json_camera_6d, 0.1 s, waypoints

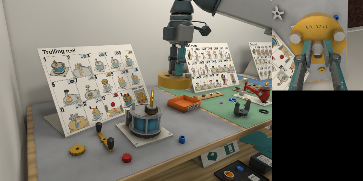R 124 -64 574, -3 95 32, 37 31 -88, 21. Base. Camera 336, 3 -95 -32
{"arm": {"position": [0.124, -0.064, 0.574], "rotation": [0.928, -0.093, 0.361, 0.372, 0.309, -0.876], "gripper": 0.021}, "base": [0.000, 0.000, 0.000]}

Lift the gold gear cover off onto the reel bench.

{"arm": {"position": [0.170, 0.016, 0.610], "rotation": [0.827, 0.202, -0.525, -0.562, 0.246, -0.790], "gripper": 0.012}, "base": [0.000, 0.000, 0.000]}
